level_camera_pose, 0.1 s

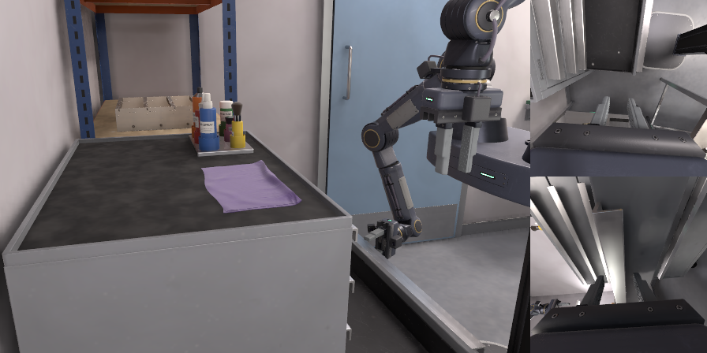R 300 580 1191, -73 0 -69, 0 100 0, 52. L 301 192 692, 0 100 0, 97 0 25, 32. Base. Camera 1216, 0 29 96, 100 0 0
R575645548427500431500600500052 L575548423500600500597500525032 B500500500

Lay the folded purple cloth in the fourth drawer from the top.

R579645552427500431500600500052
